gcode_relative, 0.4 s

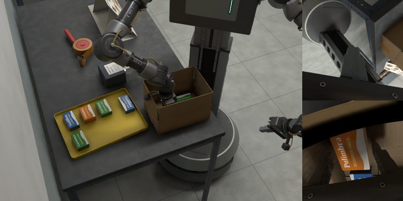R 377 -109 50, 12 16 -98, -79 -59 -19, 66. L 367 319 83, -27 -64 -72, 7 -76 65, 0. Base. Camera 1387 128 1397, -61 -19 -77, -28 96 -2

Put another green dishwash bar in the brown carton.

T1 G91 G1 X-11.2 Y1.1 Z91.6 A-2.3 B2.9 C0.0 S66.4
